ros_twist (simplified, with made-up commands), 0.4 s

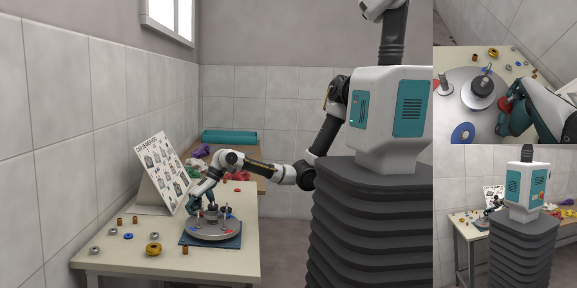R 501 -221 891, -4 15 -99, 96 28 0, 25, tips 16 19 107, 16 74 108, 6 44 73, -10 40 63, -21 39 56. Base. Camera 635 872 1379, -16 -97 -20, -99 16 2

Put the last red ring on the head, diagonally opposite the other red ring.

twist: {linear: {x: -0.001, y: -0.001, z: 0.044}, angular: {x: 0.00, y: 0.00, z: 0.00}}
gripper: {position: 0.025}
thumb: {thumb_x: 0.000, thumb_y: 0.000, thumb_z: 0.000}
index: {index_x: 0.000, index_y: 0.000, index_z: 0.000}
middle: {middle_x: 0.000, middle_y: 0.000, middle_z: 0.000}
ring: {ring_x: 0.000, ring_y: -0.002, ring_z: 0.008}
little: {little_x: -0.001, little_y: 0.002, little_z: 0.004}
cmd_vel: {linear: {x: 0.000, y: 0.000}, angular: {z: 0.000}}
